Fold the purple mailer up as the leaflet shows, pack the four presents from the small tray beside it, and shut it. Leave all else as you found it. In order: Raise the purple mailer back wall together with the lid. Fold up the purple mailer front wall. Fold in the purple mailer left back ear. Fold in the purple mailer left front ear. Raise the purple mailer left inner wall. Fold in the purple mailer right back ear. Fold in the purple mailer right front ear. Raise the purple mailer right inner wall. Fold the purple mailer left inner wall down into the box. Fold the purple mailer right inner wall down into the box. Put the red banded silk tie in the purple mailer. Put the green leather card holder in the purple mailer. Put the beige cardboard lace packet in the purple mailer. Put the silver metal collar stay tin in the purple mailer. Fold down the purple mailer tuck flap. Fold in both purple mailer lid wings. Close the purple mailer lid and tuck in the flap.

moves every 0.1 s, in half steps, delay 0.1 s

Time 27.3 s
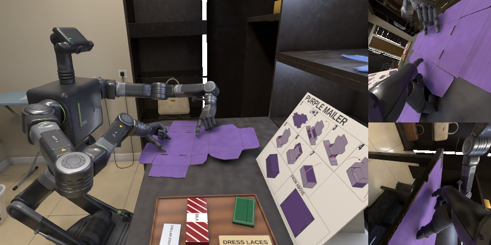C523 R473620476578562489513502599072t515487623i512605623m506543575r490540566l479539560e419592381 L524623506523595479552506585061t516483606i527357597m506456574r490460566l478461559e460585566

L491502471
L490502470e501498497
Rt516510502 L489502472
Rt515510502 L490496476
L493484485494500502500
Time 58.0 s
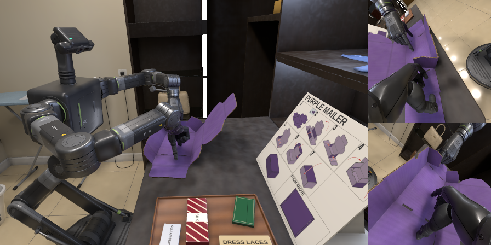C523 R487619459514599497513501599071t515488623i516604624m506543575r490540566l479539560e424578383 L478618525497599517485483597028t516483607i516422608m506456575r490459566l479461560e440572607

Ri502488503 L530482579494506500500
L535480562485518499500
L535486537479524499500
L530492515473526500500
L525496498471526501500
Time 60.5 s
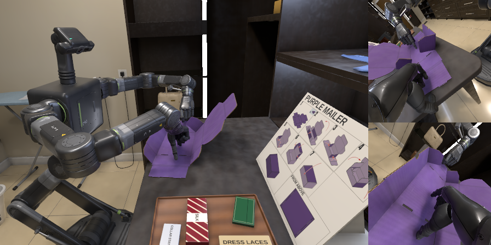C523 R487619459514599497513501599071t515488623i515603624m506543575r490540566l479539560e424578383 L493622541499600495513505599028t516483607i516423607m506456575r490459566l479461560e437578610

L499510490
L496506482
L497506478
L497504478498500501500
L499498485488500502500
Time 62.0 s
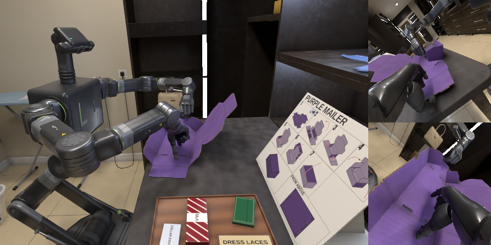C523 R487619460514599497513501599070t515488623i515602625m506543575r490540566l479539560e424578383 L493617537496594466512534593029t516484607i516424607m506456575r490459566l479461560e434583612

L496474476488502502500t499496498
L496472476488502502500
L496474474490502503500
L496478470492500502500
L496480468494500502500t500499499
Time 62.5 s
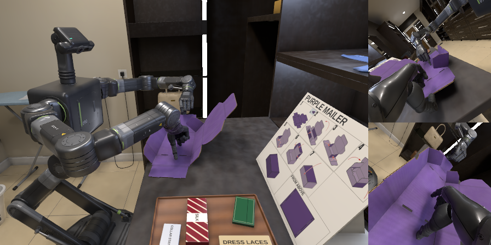C523 R487619460514599497513501599070t515488623i515602625m506543575r490540566l479539560e424578383 L492610533495591459512542590026t516481606i516424607m506456575r490459566l479461560e435582612

L495484466
L495486466t500501500
Ri503489503 L495488466t500502500
L496486470t500503501
L498490480
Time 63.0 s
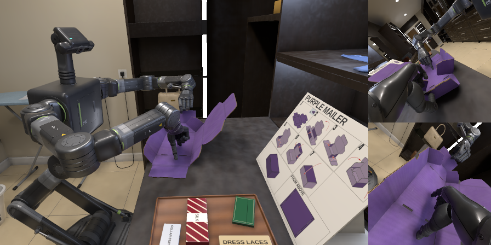C523 R487619459514599497513501599071t515488623i515603624m506543575r490540566l479539560e424578383 L491606525494590457512543589026t516481606i516424607m506456575r490459566l479461560e437582610

L498496494
L501504515
L505510534
L506514544
L506518544504500499500
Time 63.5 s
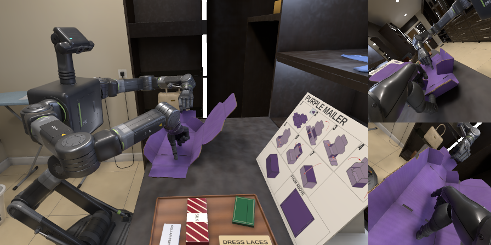C523 R487619459514599497513501599071t515488623i515603625m506543575r490540566l479539560e424578383 L491607528495590457512544589028t516483607i516424607m506456575r490459566l479461560e437582610

L504524539510500499500e492492509
L505526534516500499500
L505530528522500497500
L504534524526500496500
L502540518528500495500
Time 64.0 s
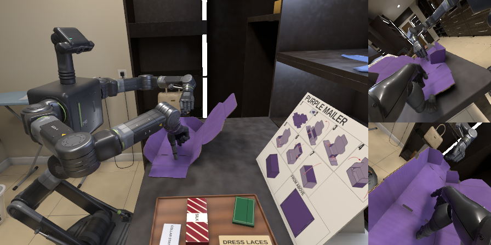C523 R487619459514599497513501599071t515488623i515603625m506543575r490540566l479539560e424578383 L493614538496595468512532594028t516483607i516424607m506456575r490459566l479461560e434581612

L502540512528500497500
L501526504518500498500
L500510500
L500500500
hold
hold
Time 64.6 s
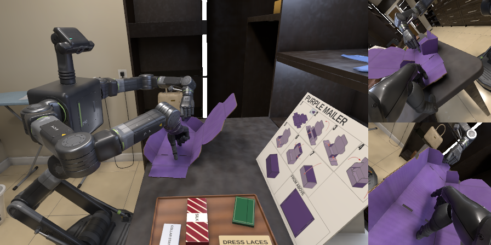C523 R487619459514599497513501599071t515488623i515603625m506543575r490540566l479539560e424578383 L493621541498598483513518598028t516483607i516424607m506456575r490459566l479461560e435580612

L497502484502500499500
L494506470
Ri503489502 L494506462
L495502466498500501500
L494488470492500501500
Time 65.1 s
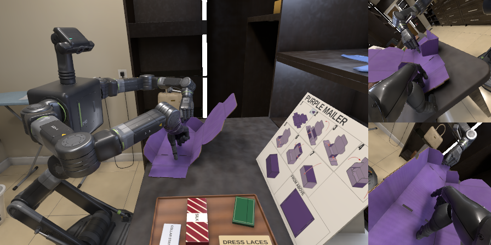C523 R487619459514599497513501599071t515488623i515603624m506543575r490540566l479539560e424578383 L492622536498599483513517598028t516483607i516424607m506456575r490459566l479461560e437581610

L496476476488500502500
Ri503488503 L497472478488500502500e502494499
L496476476490500501500
L497480472496500499500
L497480465502500499500
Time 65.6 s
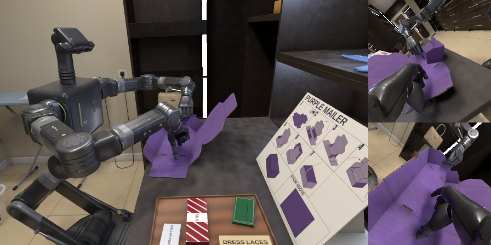C523 R487619459514599497513501599071t515488623i515603624m506543575r490540566l479539560e424578383 L491617529497597475512525596028t516483607i516424607m506456575r490459566l479461560e438580609

L496476461506500500500
L493468460508500499500
L493458460t501499500
L494450456
L494450449
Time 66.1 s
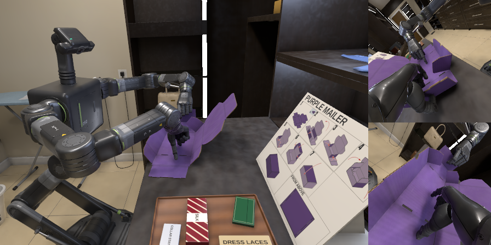C523 R487619459514599497513501599071t515488623i516603624m506543575r490540566l479539560e424578383 L490609521498598479512521597029t516484607i516424607m506456575r490459566l479461560e442577605

L492454444e521474474
L491462440502500499500t500498499
L489474434t499498499r500501500
L490488430506500500500t499498499
L492498437508500499500t499498499
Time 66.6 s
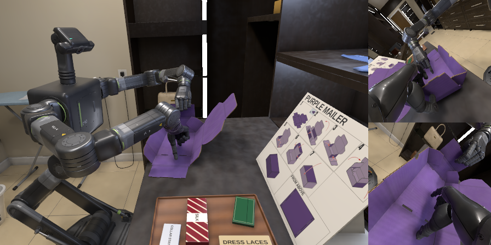C523 R487619459514599497513501599071t515488623i516603624m506543575r490540566l479539560e424578383 L488599507498598481513520597028t516483607i516424607m506456575r490459566l479461560e447572598

L498498486500500500500
Ri502488503 L505490542492500501500e479506532
L510476575490498501500r500501500e467502549
L510460575496500501500r500501500e474490536
L508450563506500500500e483478520
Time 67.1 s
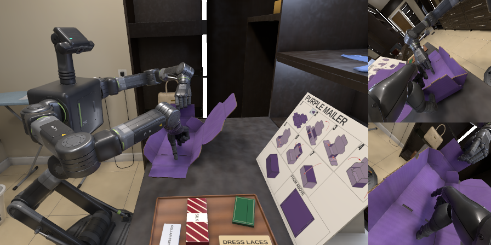C523 R487619459514599497513501599071t515488623i515603624m506543575r490540566l479539560e424578383 L489596511498598479513521597027t516481606i516424607m506456575r490460566l479461560e447570599

L508444550515500499500t500501500r500499500e492468507
L503460528r500499500e499476498
L501484510506500500500e499488498
Ri503488503 L500498500
Lt500501500
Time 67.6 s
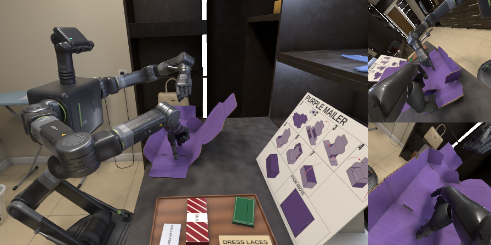C523 R487619459514599497513501599071t515488623i515603624m506543575r490540566l479539560e424578383 L490587520499599486513514598027t516482606i516424607m506456575r490460566l479461560e445566601

hold
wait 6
R496504495 L489496453506500494500t499505504i499496504
R496484495 L480496408515500489500t499509511i499490512
R493462492492500502500 L473502378518500486500t500512516i499485517e539464433
R489440487498500501500i501496501 L473512380517500486500t498516513i500487512e536466429
